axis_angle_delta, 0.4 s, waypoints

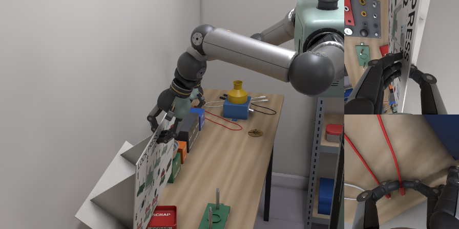R 551 -531 3, 8 -7 -99, 81 59 2, 3, tips 0 -12 128, 23 98 133, 0 8 130, -23 91 138. L 549 419 399, 41 -5 -91, 90 -11 41, 0, tips 0 10 145, 23 -6 146, 0 -6 146, -23 -6 146. Base. Camera 336 1607 1056, 13 -89 -44, -99 -13 -4

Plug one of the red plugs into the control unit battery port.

right position: -0.1 0.0 1.5; rotation: -0.55 0.82 -0.12 0.4; gripper: 0.0; thumb: 0.0 0.2 -0.1; index: 0.0 -0.8 0.6; middle: 0.0 -0.2 -0.1; ring: 0.0 -0.1 0.1
left position: 0.0 -0.1 0.1; rotation: -0.02 -1.00 0.00 0.3; thumb: 0.0 -2.3 -1.4; index: 0.0 1.3 -0.6; middle: 0.0 1.3 -0.6; ring: 0.0 1.3 -0.6
base: 0.0 0.0 0.0
